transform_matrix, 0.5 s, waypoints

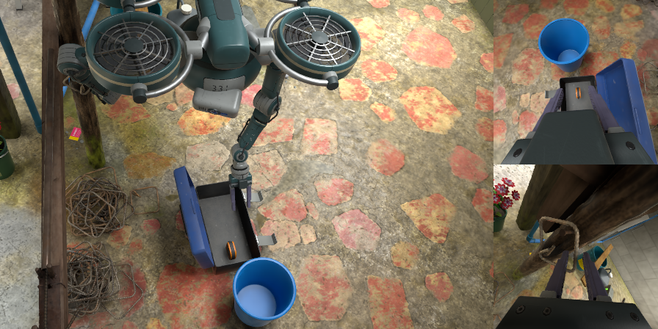R -244 -398 677, -83 -29 -48, -56 56 61, 28. L 241 108 429, 51 4 -86, 7 -100 0, 50. Camera 1082 -290 2140, -50 22 -84, 20 97 14
right matrix: -0.089 -0.558 -0.825 -0.244 -0.774 0.560 -0.295 -0.398 0.627 0.612 -0.482 0.677; gripper: 0.028
left matrix: 0.858 0.069 0.509 0.241 0.057 -0.998 0.039 0.108 0.511 -0.005 -0.860 0.429; gripper: 0.050

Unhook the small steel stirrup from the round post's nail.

right matrix: -0.090 -0.558 -0.825 -0.244 -0.774 0.561 -0.295 -0.398 0.627 0.611 -0.482 0.678; gripper: 0.000
